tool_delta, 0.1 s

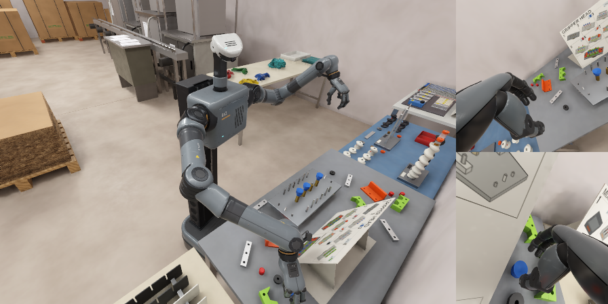R 242 832 301, 0 100 0, 15 0 -99, 47, tips 17 15 123, 26 79 124, 6 79 124, -13 40 66. L 598 491 1088, 0 100 0, -66 0 75, 44, tips 17 -17 124, 26 -77 125, 6 -77 125, -13 -40 67. Base. Camera 898, 1 61 79, 100 -2 0

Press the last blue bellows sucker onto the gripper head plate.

R500500499500500500501t500500500i500500500m500500500r500500500 L500500500500500500501t500500500i500499500m500500500r500500500 B500500500
